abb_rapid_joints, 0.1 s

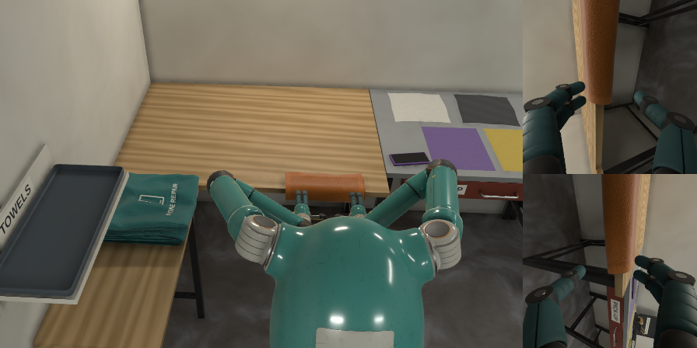R joints 111 42 -115 129 7 -99 131, 519 -85 808, 92 1 -40, 40 1 92, 69, tips 0 -44 146, 12 43 147, -12 42 147. L joints 97 49 -103 129 -4 -98 118, 524 106 802, 92 0 -38, -38 -1 -92, 69, tips 0 44 146, 12 -43 147, -12 -43 147. Torso joints 386. Base. Camera -861 185 2074, 77 4 -63, 5 -100 0
T_ROB_R: MoveAbsJ [110.7,42.1,-115.3,128.7,6.6,-99.1,130.7], vmax, fine, tool0;
T_ROB_R: g_MoveTo 69.5;
T_ROB_R: Set_thumb [0.0,-44.1,145.8];
T_ROB_R: Set_index [11.5,42.8,147.0];
T_ROB_R: Set_middle [-11.5,42.2,146.9];
T_ROB_L: MoveAbsJ [96.6,49.4,-103.2,129.1,-3.9,-98.0,118.2], vmax, fine, tool0;
T_ROB_L: g_MoveTo 69.1;
T_ROB_L: Set_thumb [0.0,43.6,145.6];
T_ROB_L: Set_index [11.5,-42.6,146.6];
T_ROB_L: Set_middle [-11.5,-42.5,146.8];
Set_torso [385.8];
Set_base [0.0,0.0,0.0];

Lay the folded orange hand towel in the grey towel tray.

T_ROB_R: MoveAbsJ [109.0,39.8,-117.7,126.1,0.9,-102.8,132.2], vmax, fine, tool0;
T_ROB_R: g_MoveTo 70.0;
T_ROB_R: Set_thumb [0.0,-44.3,145.8];
T_ROB_R: Set_index [11.5,43.1,147.0];
T_ROB_R: Set_middle [-11.5,42.6,147.0];
T_ROB_L: MoveAbsJ [94.8,47.5,-105.7,126.0,-11.8,-100.4,119.5], vmax, fine, tool0;
T_ROB_L: g_MoveTo 69.6;
T_ROB_L: Set_thumb [0.0,43.9,145.6];
T_ROB_L: Set_index [11.5,-42.9,146.6];
T_ROB_L: Set_middle [-11.5,-42.8,146.8];
